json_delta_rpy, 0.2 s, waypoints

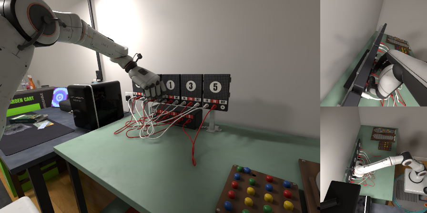R 746 95 909, 34 1 -94, -3 -100 -2, 6, tips 27 48 155, 25 87 158, 9 64 89, -14 61 80, -32 59 72. Base. Camera 131 -386 1097, 77 58 -28, 59 -81 -6

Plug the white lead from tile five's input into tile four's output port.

{"arm": {"position": {"x": -14.5, "y": 0.8, "z": 9.9}, "rotation": {"roll": -1.6, "pitch": -2.0, "yaw": 0.8}, "grip": 0.03, "thumb": {"thumb_x": -1.5, "thumb_y": 1.0, "thumb_z": -1.0}, "index": {"index_x": -0.1, "index_y": -1.5, "index_z": -0.7}, "middle": {"middle_x": 0.0, "middle_y": -2.1, "middle_z": 9.2}, "ring": {"ring_x": 0.1, "ring_y": -2.1, "ring_z": 5.2}, "little": {"little_x": 0.5, "little_y": -1.1, "little_z": 4.6}}, "base": {"forward": 0.1, "left": 0.0, "turn_left": 0.0}}
